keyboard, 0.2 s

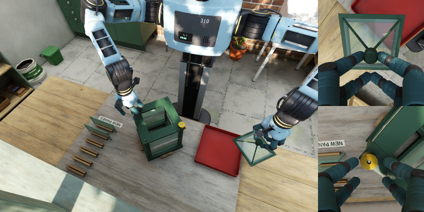R -146 589 409, 0 100 0, 89 0 -45, 37, tips 19 -27 131, 19 27 131, -19 27 131, -19 -27 131. L 369 623 287, -1 100 1, -38 -1 92, 16, tips 19 15 130, 19 -17 131, -19 -6 127, -19 5 127. Camera 810, -4 80 59, 100 5 0

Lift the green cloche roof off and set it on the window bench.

L> d42 f27 s11 x15
